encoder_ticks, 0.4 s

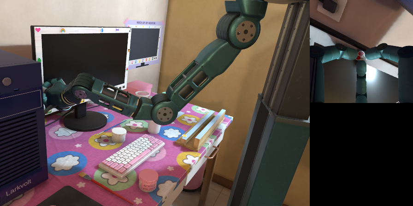R joints -19 30 82 -32 -71 39, 729 62 242, 93 -36 2, -2 1 100, 15, tips 0 -16 136, 14 8 136, -14 8 136. Torso joints 638. Base. Camera 188 798 548, 14 -92 -36, -98 -19 11
1836,2389,2976,1684,1238,2492,15,0,-16,136,14,8,136,-14,8,136,638,0,0,2048

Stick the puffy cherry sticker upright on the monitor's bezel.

1818,2352,3049,1697,1194,2532,27,0,-22,137,19,11,136,-19,11,136,638,0,0,2048
